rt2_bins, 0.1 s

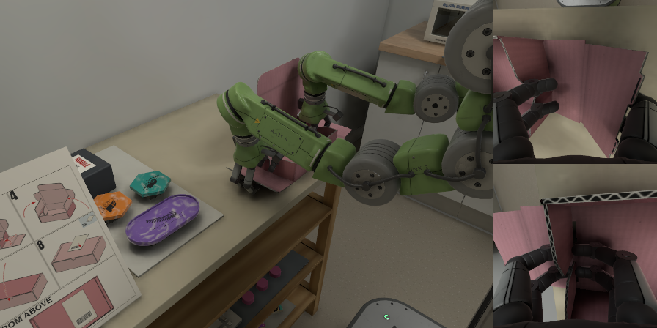R 511 -112 2, 1 -18 -98, -3 98 -18, 0, tips 18 -11 129, 18 4 127, -18 7 128, -18 -8 129. L 496 168 18, 2 -33 -94, -5 94 -33, 46, tips 18 31 131, 18 -31 131, -18 -30 131, -18 31 131. Base. Camera -1 785 603, 54 -62 -57, -75 -67 1

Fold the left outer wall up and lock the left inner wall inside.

0 128 128 128 128 128 128 255 128 128 128 128 128 128 128 128 128 128 128 128 128 122 133 125 128 128 162 128 128 128 128 128 128 128 128 128 128 128 128 128 128 128
